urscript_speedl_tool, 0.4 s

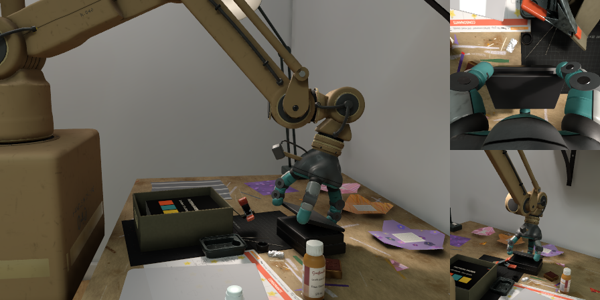R 157 258 774, -33 94 -10, 19 17 97, 109, tips 0 -63 120, 54 31 121, -60 35 120. Camera 1095, 0 17 98, 100 0 0

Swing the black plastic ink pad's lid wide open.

speedl(in_tool([-0.002, 0.000, -0.007, 0.05, 0.09, 0.00]), a=5)
rq_move(74)
set_thumb([0.000, -0.006, 0.001])
set_index([0.005, 0.003, 0.001])
set_middle([-0.005, 0.003, 0.000])
